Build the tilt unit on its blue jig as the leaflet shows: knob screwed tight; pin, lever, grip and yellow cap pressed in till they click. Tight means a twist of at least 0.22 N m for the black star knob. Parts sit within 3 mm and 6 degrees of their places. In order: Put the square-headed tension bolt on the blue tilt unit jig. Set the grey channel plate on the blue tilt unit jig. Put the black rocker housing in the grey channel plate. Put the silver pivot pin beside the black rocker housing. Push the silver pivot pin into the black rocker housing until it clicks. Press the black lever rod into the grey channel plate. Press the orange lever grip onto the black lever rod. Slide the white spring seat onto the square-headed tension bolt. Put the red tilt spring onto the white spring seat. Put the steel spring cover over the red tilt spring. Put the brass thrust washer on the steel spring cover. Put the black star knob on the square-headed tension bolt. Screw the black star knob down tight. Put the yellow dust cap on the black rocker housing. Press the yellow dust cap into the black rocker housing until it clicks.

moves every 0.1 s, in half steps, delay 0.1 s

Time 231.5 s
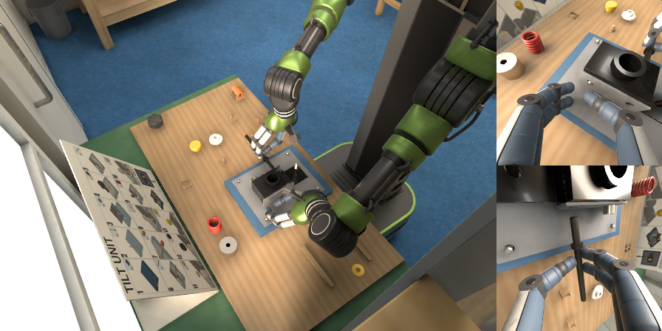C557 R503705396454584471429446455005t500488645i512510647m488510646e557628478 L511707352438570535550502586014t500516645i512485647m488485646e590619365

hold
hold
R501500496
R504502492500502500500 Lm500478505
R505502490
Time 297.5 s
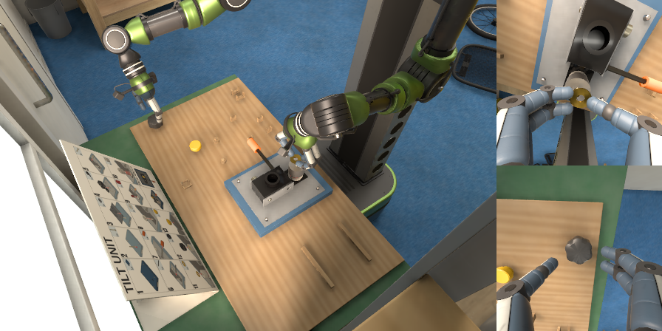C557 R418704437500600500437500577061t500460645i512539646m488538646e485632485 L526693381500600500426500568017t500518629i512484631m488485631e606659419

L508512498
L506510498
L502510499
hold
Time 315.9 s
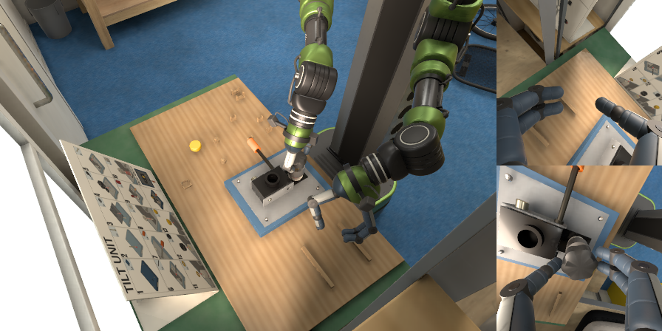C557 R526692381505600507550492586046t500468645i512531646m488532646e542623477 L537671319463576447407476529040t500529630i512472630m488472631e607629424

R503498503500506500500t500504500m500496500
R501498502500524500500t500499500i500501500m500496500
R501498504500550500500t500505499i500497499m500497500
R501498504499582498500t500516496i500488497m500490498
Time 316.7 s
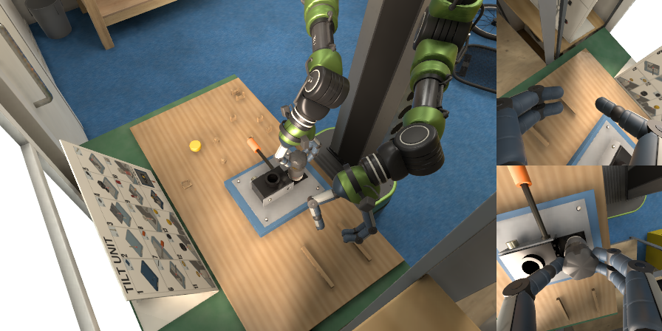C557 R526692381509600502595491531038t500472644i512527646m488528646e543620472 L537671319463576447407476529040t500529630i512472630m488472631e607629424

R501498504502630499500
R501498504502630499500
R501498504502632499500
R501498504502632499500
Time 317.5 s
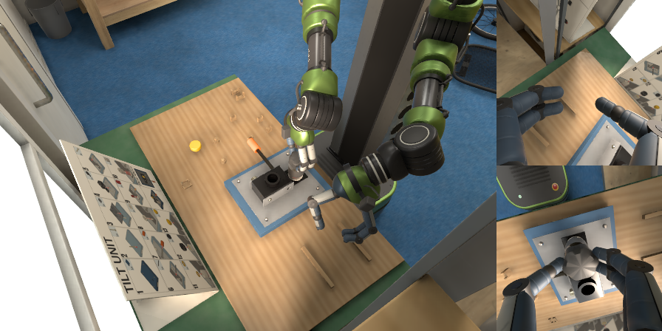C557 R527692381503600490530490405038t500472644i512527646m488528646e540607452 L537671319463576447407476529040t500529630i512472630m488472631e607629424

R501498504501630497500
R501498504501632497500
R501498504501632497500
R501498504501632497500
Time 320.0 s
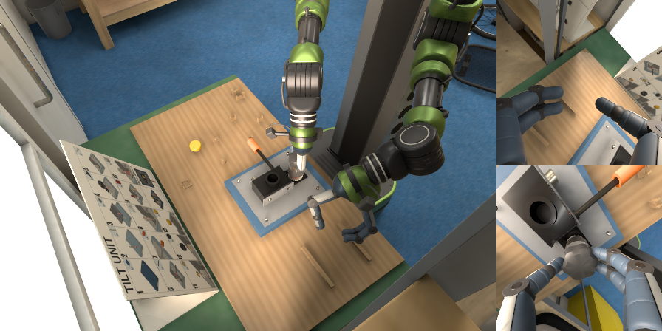C557 R527692380500600508500492600040t500471645i512527646m488528646e540623478 L537671319463576447407476529040t500529630i512472630m488472631e607629424

R499498503498476501500t500498500i500503500m500503500
R501498502498450501500t500497500i500504500m500504500
R501500504500418500500t500494500i500507500m500506500
R501500504500392500500
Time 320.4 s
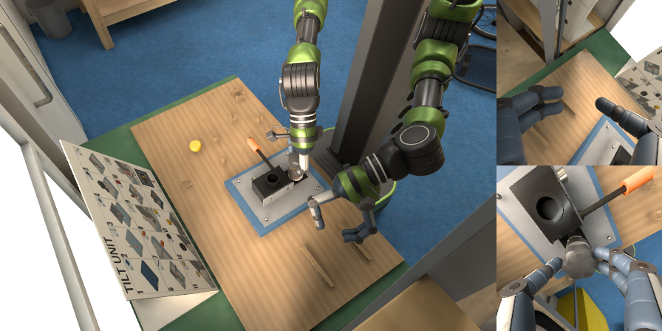C557 R527692380499600508481492598047t500467645i512531646m488532646e540623478 L537671319463576447407476529040t500529630i512472630m488472631e607629424

R501498504500378500500
R503498501497370499500
R503496501497370499500
R503498501497368499500
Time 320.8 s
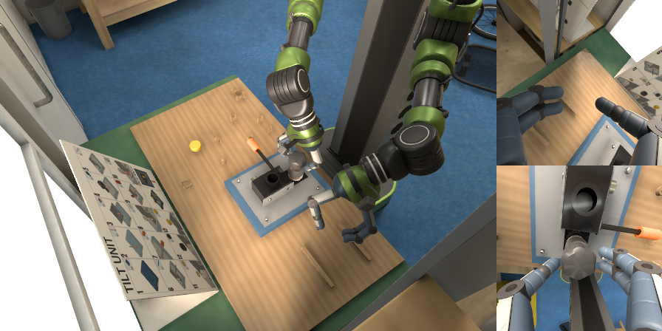C557 R527692381493600505421491560055t500463645i512536646m488536646e537620473 L537671319463576447407476529040t500529630i512472630m488472631e607629424

R503498501500368500500
R501498504500368500500
R501496504500370500500
R501496504500370500500
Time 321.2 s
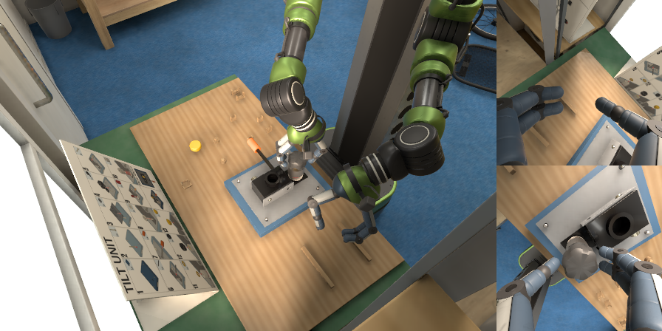C557 R527692381491600497401491486056t500463645i512536646m488536646e534615463 L537671319463576447407476529040t500529630i512472630m488472631e607629424

R501496504500370500500
R501498504503370501500
R499498504503370501500
R501498504501370502500
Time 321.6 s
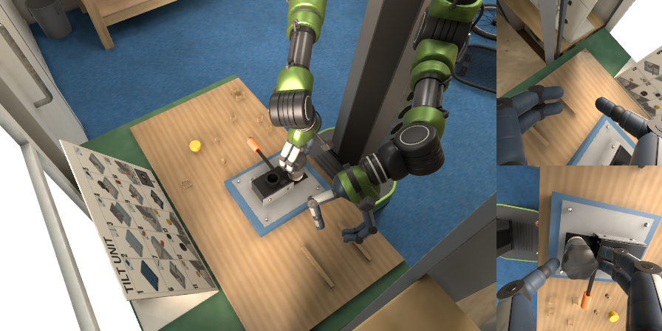C557 R527692381495600492441490420056t500463645i512536646m488536646e534608453 L537671319463576447407476529040t500529630i512472630m488472631e607629424

R501498504501370502500
R501496504501370502500
R499498504501368502500
R499498504501368502500
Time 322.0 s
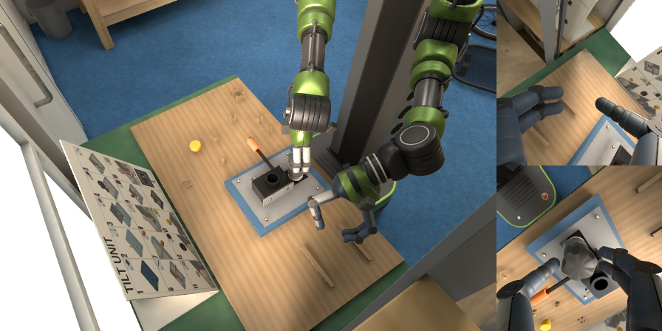C557 R527692381502599490515490402056t500463645i512536646m488536646e538606450 L537671319463576447407476529040t500529630i512472630m488472631e607629424

R499498504501368502500
R501498504499370503500
R501498502499370503500
R501498502499370503500
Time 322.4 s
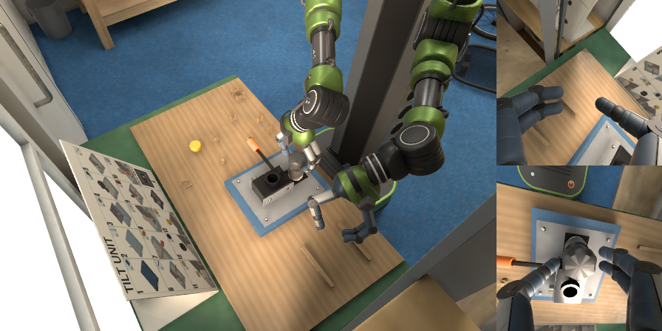C557 R526692381509599494581490442056t500463645i512536646m488536646e542611456 L537671319463576447407476529040t500529630i512472630m488472631e607629424

R501498502499370503500
R499500504499370503500
R499500503499370503500
R501498502499370503500
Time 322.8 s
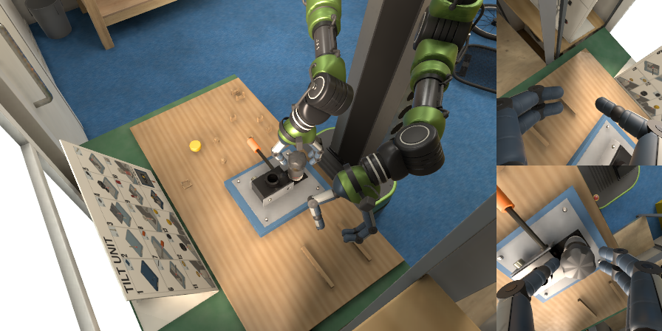C557 R527692381510600502598490516056t500463645i512536646m488536646e543617466 L537671319463576447407476529040t500529630i512472630m488472631e607629424

R501498502496370501500
R501498502496376501500
R498498501496414501500
R498498501496456501500
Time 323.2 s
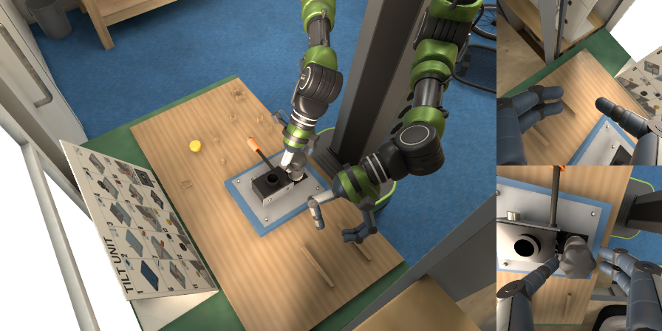C557 R527692381506600507560491580056t500463645i512536646m488536646e542622475 L537671319463576447407476529040t500529630i512472630m488472631e607629424

hold
hold
hold
Rt500504500i500496500m500496500
Rt500505500i500495500m500495500
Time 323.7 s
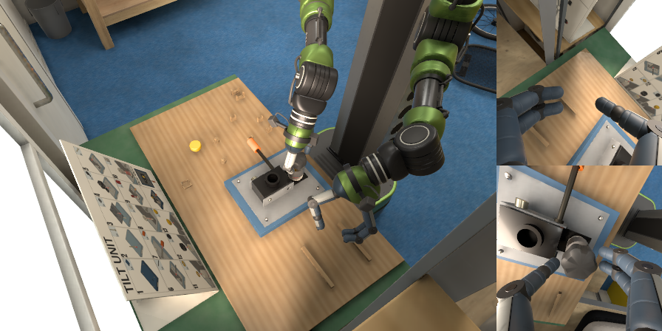C557 R526692380505600507550492586056t500463645i512536646m488536646e542623477 L537671319463576447407476529040t500529630i512472630m488472631e607629424

Rm500495500
R501498504500502500500t500504500i500495500m500495500
Rt500504500i500495500m500495500
R503498501500506500500t500504500i500495500m500495500
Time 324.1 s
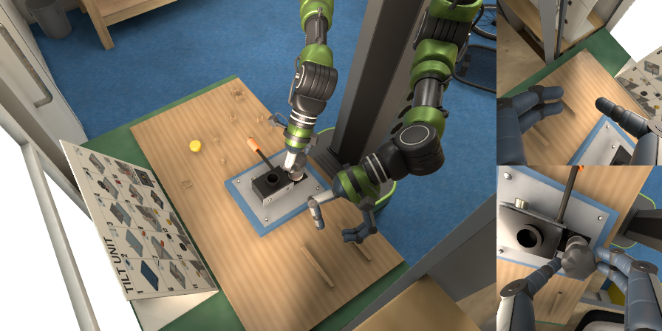C557 R526692380505600507550492586046t500468645i512531646m488531646e542623477 L537671319463576447407476529040t500529630i512472630m488472631e607629424

R501498502500524500500t500499500i500495500m500500501
R501498502500550500500t500504499i500497499m500497499
R501498504501582497500t500515496i500490498m500489497
R501500504501608497500t500526491i500483495m500481494
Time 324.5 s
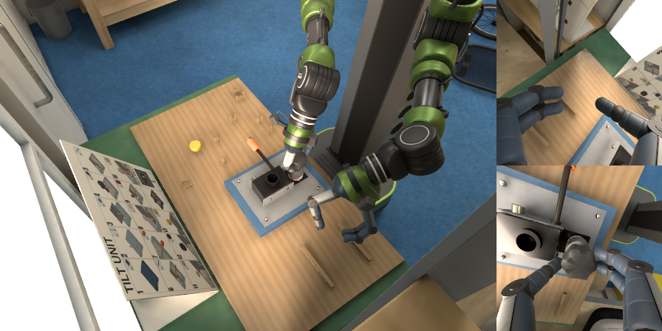C557 R526692380506600506561492579042t500469645i512527646m488529647e542622476 L537671319463576447407476529040t500529630i512472630m488472631e607629424

R499498504500624500500t500528490i500480494m500479494
R501498504501630502500i500479493m500478493
R501498504503630501500
R501498504502630499500
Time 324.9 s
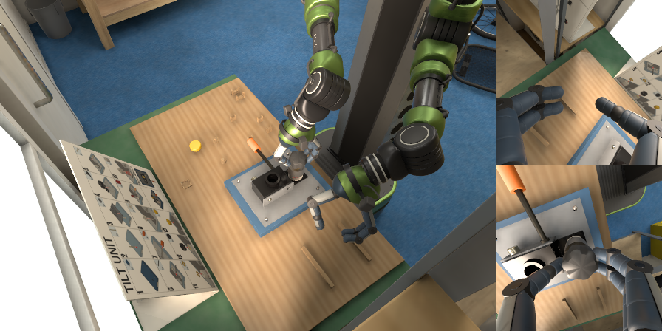C557 R526692381510600501597490522038t500472644i512526646m488527646e543619469 L537671319463576447407476529040t500529630i512472630m488472631e607629424

R501498504502632499500
R501498504502632499500
R501498504502632499500
R503498503501630497500
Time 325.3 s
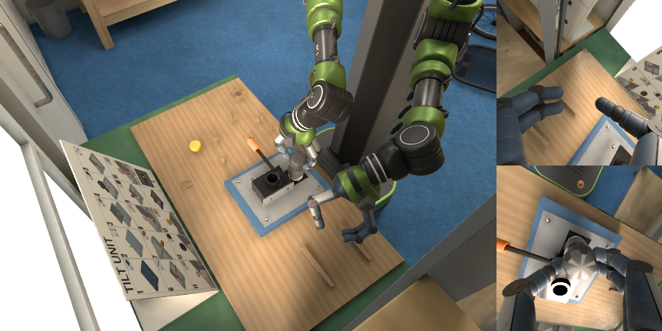C557 R527692381508600494584490446037t500472644i512526646m488527646e542613458 L537671319463576447407476529040t500529630i512472630m488472631e607629424

R503498503501630497500
R503498503501632496500
R503496503501632496500
R503498503501632496500
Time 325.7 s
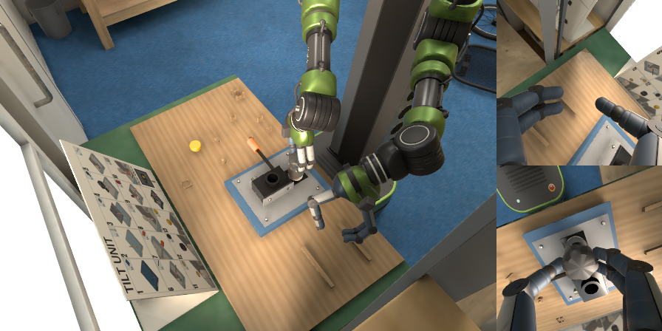C557 R527692381501599490521490403037t500472644i512526646m488527646e539606450 L537671319463576447407476529040t500529630i512472630m488472631e607629424

R503498503501632496500
R501498504501632496500
R501498504501630497500
R501498504499630498500
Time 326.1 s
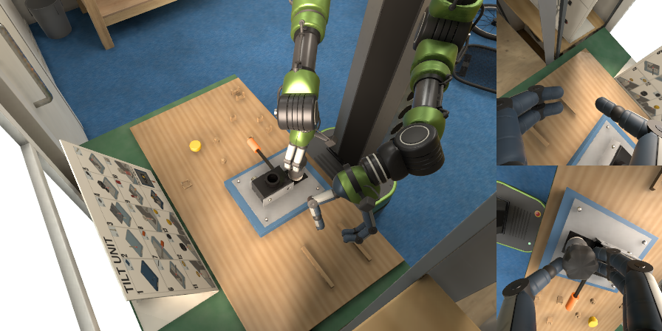C557 R527692380495600492445490417037t500472644i512526646m488527646e535607451 L537671319463576447407476529040t500529630i512472630m488472631e607629424

R503498503499630498500
R501498504499632496500
R501498502499632496500
R501498502499630496500
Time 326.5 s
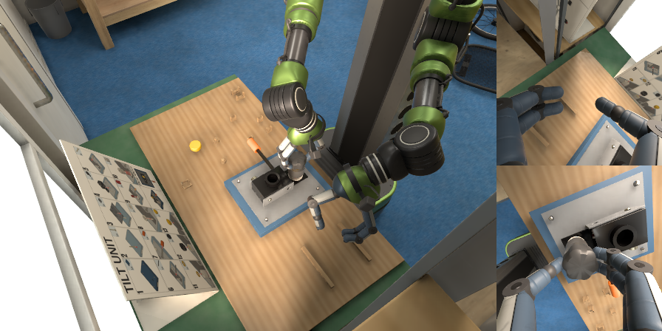C557 R527692380491600498402490481037t500472644i512526646m488527646e534613460 L537671319463576447407476529040t500529630i512472630m488472631e607629424

R501498502499630498500
R501498502499630498500
R501498502497632499500
R501498502498632501500
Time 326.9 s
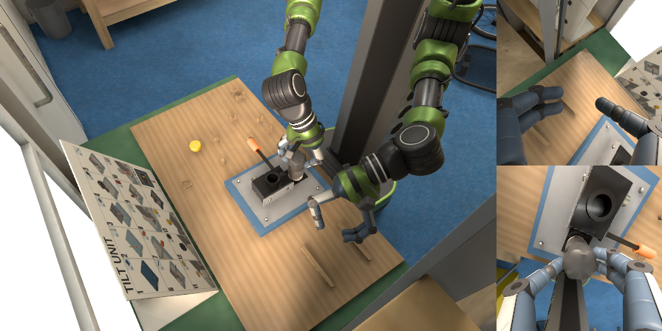C557 R526692380493600505418491556037t500472644i512526646m488527646e536619470 L537671319463576447407476529040t500529630i512472630m488472631e607629424

R501498502498630501500
R501498502498622501500
R501498502496586501500
hold
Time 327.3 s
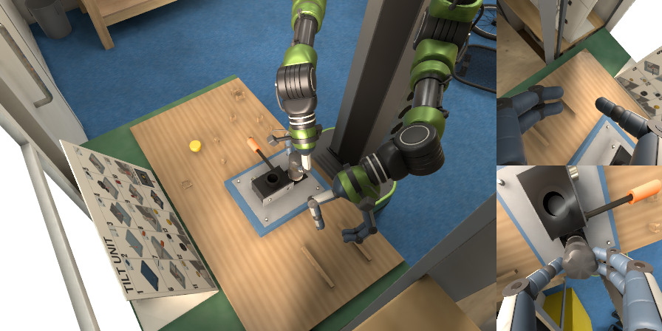C557 R527692381499600509481491598037t500472644i512526646m488527646e539622477 L537671319463576447407476529040t500529630i512472630m488472631e607629424

hold
R501498502501504502500
hold
hold
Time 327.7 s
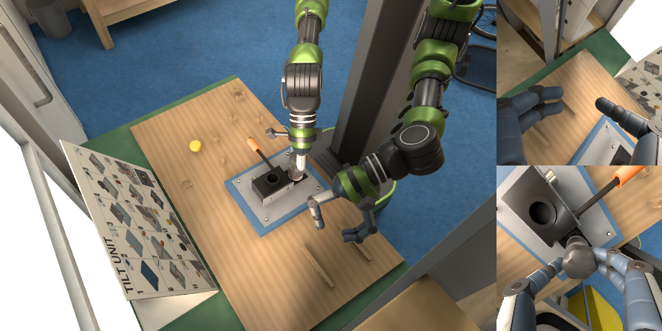C557 R527692380501600508500492600037t500472644i512526646m488527646e540623478 L537671319463576447407476529040t500529630i512472630m488472631e607629424

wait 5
R501496504
hold
hold
hold
Rt500513496i500489497m500489497
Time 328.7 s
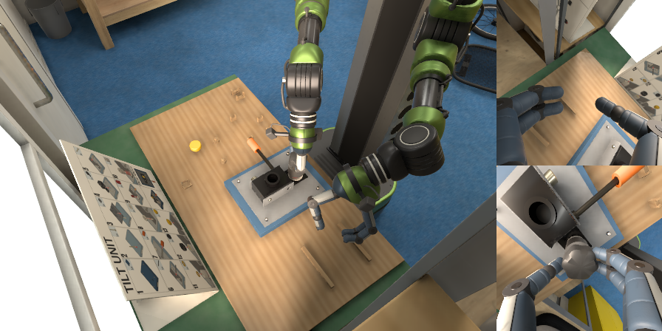C557 R527692381500600508501492600038t500471644i512527646m488527646e540623478 L537671319463576447407476529040t500529630i512472630m488472631e607629424

Rt500501500i500499500m500499500
R501498504498498501500t500499500i500501500m500501500
R501498502500494500500t500498500i500503500m500503500
R501498502500474500500t500497500i500504500m500504500
R501498502500450500500t500494500i500508500m500507500
R501500504500418500500t500494501
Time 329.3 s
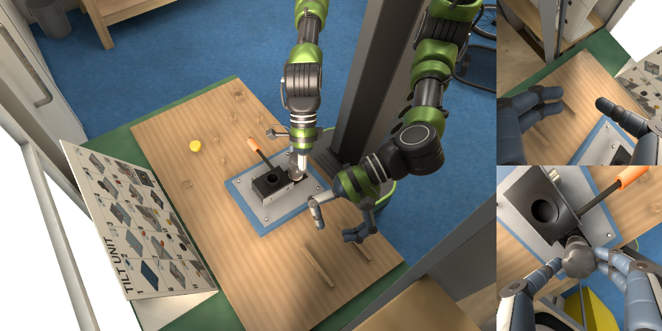C557 R527692381499600509492491599046t500468644i512530646m488531647e540623478 L538671319463576447407476529040t500529630i512472630m488472631e607629424

R501500504500392500500t500497501i500504500
R501498502497378499500t500499501
R503498501497370499500
R503496501497370499500
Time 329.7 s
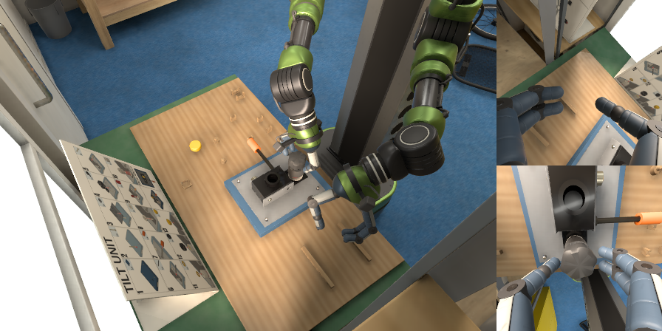C557 R527692381494600507435491575055t500463646i512535646m488536647e538621475 L537671319463576447407476529040t500529630i512472630m488472631e607629424

R503498501500368500500
R501498504500368500500
R501498504500368500500
R501496504500370500500
